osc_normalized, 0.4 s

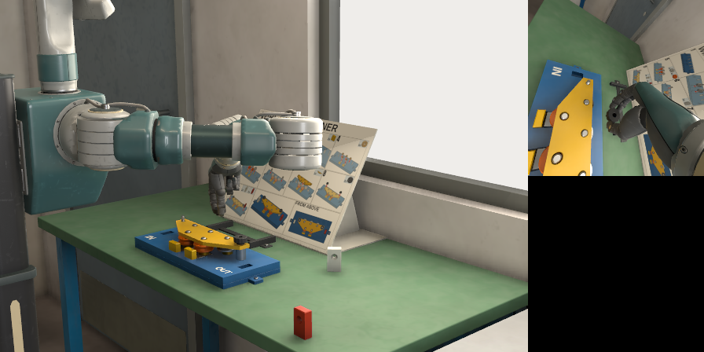R 444 30 104, 0 0 -100, 46 89 0, 23, tips 14 27 124, 24 65 126, 6 65 125, -10 43 56, -22 42 51. Base. Camera -572 -1427 602, 60 76 -23, 78 -62 -2

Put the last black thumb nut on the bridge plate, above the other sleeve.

[-0.236, 0.421, -0.002, 0.006, 0.006, 0.375, 0.84, 0.000, 0.000, 0.000, 0.000, 0.000, 0.000, 0.000, 0.000, 0.000, 0.000, 0.000, 0.000, 0.000, 0.000, 0.000, 0.000, 0.000, 0.000]
